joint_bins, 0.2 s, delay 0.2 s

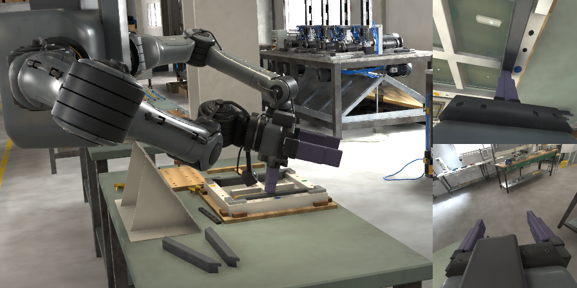R joints 91 59 -120 136 38 -73 68, 536 -202 330, 97 0 -26, 0 -100 0, 94. L joints 95 72 -122 93 -71 8 -47, 372 492 70, -17 -9 -98, 40 -92 1, 0. Torso joints 522. Base. Camera 509 -1308 575, -15 97 -20, 99 14 -6

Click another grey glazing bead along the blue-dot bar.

128 128 128 128 128 128 128 255 133 131 131 132 121 128 129 0 128 128 128 128
